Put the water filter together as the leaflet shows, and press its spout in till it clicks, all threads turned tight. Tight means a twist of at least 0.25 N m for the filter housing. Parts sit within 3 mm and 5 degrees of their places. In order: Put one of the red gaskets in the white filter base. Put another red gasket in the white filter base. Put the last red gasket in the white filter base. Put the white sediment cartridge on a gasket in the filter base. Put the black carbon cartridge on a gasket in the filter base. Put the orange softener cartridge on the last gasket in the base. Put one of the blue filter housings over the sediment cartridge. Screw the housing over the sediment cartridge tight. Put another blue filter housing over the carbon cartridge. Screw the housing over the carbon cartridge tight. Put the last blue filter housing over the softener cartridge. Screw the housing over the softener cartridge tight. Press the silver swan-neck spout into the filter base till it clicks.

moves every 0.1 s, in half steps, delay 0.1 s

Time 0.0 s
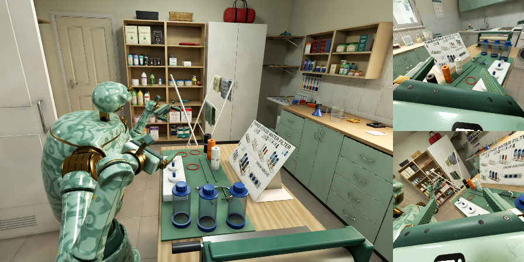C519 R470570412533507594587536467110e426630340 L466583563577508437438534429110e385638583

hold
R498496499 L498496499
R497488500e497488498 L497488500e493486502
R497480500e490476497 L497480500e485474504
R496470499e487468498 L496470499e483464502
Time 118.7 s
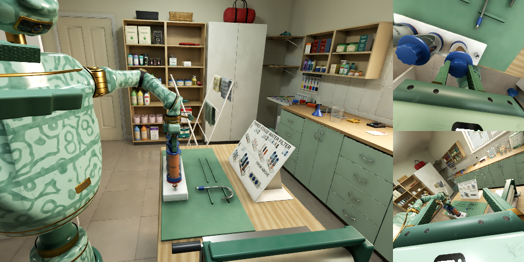C519 R458505314563507578571536440110e377555259 L476598468500600499520499402047e429524522

L500498500503398500500
L502500501503396500500
L500500500501396498500
L500498500501396498500
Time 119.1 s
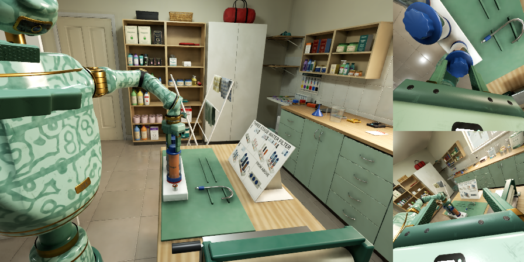C519 R458505314563507578571536440110e377555259 L476598468500600499583500445052e430525522

L499498502501396498500
L500500500501396498500e502498501
L500500500501396498500
L500500500500396500500
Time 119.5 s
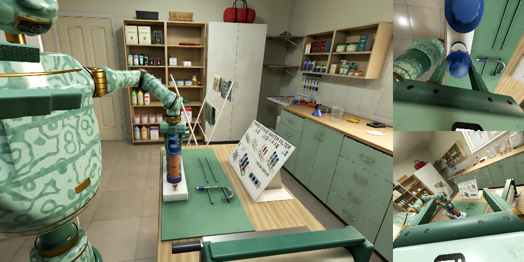C519 R458505314563507578571536440110e377555259 L476598468500600500599500510052e430524522

L498500499500394500500
L498500499501394498500
L500498500501396498500
L500498500501396498500e500498503
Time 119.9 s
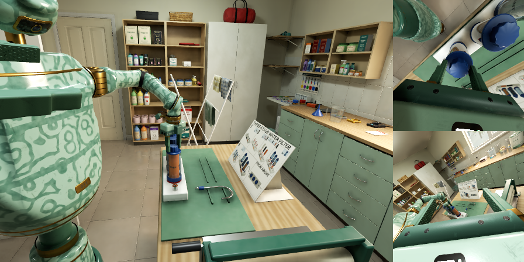C519 R458505314563507578571536440110e377555259 L475598468499600499562501578052e430525522

L499500502501396498500
L500500500501396498500
L500500500501396498500
L500500500501396498500
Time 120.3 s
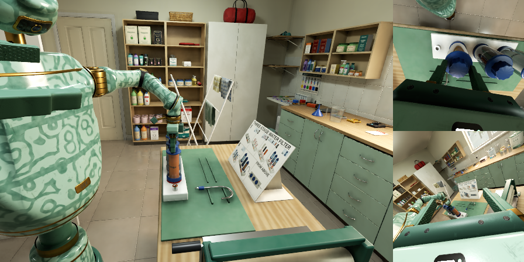C519 R458505314563507578571536440110e377555259 L476598468499600499489500599052e430524522

L500498500501396498500
L499498502501396498500
L497500500501396498500
L498500499500402497500
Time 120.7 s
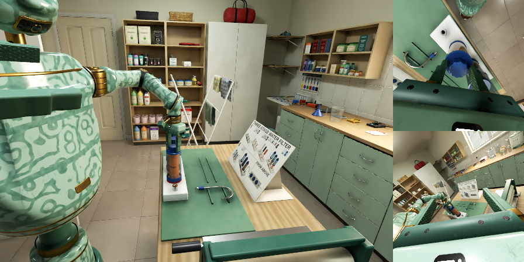C519 R458505314563507578571536440110e377555259 L475598468499600500416499554052e430525522

L500498500500432497500
L500500500501474498482
L500500500500532500500
L500500500499580502500
